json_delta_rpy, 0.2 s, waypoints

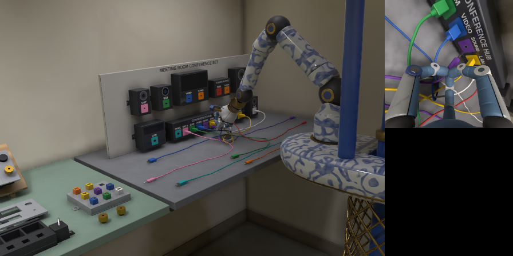R 657 -18 49, 70 -3 -71, 30 -89 34, 1, tips 0 -9 133, 5 3 130, -8 6 133. Base. Camera -556 1262 526, 71 -65 -26, -69 -73 -5

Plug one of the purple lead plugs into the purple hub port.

{"arm": {"position": {"x": 0.9, "y": 0.8, "z": -2.5}, "rotation": {"roll": 0.1, "pitch": 0.1, "yaw": -0.6}, "thumb": {"thumb_x": 0.0, "thumb_y": 11.0, "thumb_z": -8.0}, "index": {"index_x": -9.5, "index_y": -6.0, "index_z": -7.5}, "middle": {"middle_x": 14.0, "middle_y": -10.0, "middle_z": -12.5}}, "base": {"forward": 0.2, "left": 0.0, "turn_left": 0.0}}
